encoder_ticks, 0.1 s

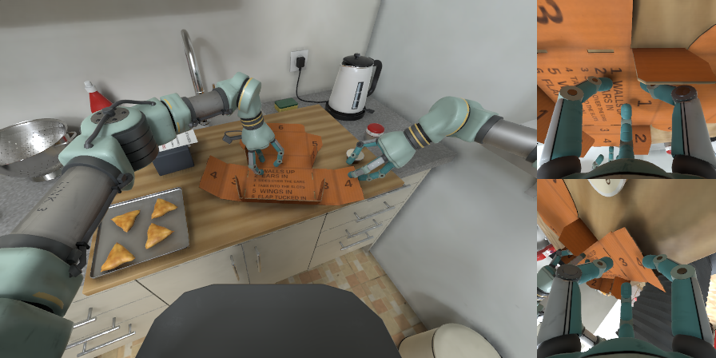R joints 89 57 -96 87 -75 71 -22, 543 -251 90, 10 63 -77, -91 -25 -32, 47, tips 0 -30 147, 30 17 148, -26 15 147. L joints 88 10 -92 59 -110 93 47, 609 4 53, -1 -22 -98, 89 44 -10, 46, tips 0 31 147, 27 -16 147, -26 -15 147. Torso joints 400. Base. Head 0 47. Camera 103 -4 525, 68 0 -73, 0 -100 0
3059,2700,957,3039,1191,2859,1792,47,0,-30,147,30,17,148,-26,15,147,3046,2161,1006,2723,795,3106,2587,46,0,31,147,27,-16,147,-26,-15,147,400,0,0,2048,2048,2582

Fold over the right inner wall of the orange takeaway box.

3087,2678,949,3057,1169,2864,1846,40,0,-30,147,19,11,145,-26,15,147,3029,2163,1007,2722,794,3093,2590,50,0,31,148,35,-17,150,-26,-15,146,401,0,0,2048,2046,2581
